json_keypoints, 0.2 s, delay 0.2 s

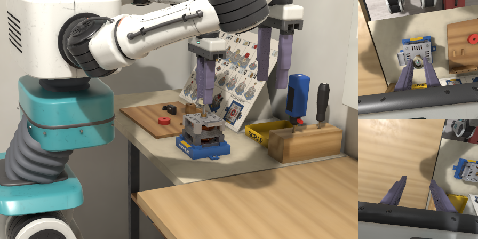R 438 -273 268, 0 0 -100, 0 100 0, 64. L 420 8 150, 0 0 -100, -1 100 0, 26. Base. Camera -267 -1302 575, 40 86 -31, 91 -42 2
{"right": {"points": [437.7, -273.1, 387.6, 437.7, -314.9, 267.5, 437.9, -231.1, 267.6]}, "left": {"points": [419.6, 8.5, 269.6, 419.7, 31.4, 149.6, 419.9, -14.4, 149.6]}, "base": [0.0, 0.0, 0.000]}

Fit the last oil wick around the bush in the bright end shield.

{"right": {"points": [437.5, -273.0, 387.6, 437.7, -314.9, 267.5, 437.9, -231.1, 267.6]}, "left": {"points": [419.3, 8.6, 236.0, 419.6, 30.6, 116.0, 419.9, -13.7, 116.0]}, "base": [-0.1, 0.0, 0.000]}
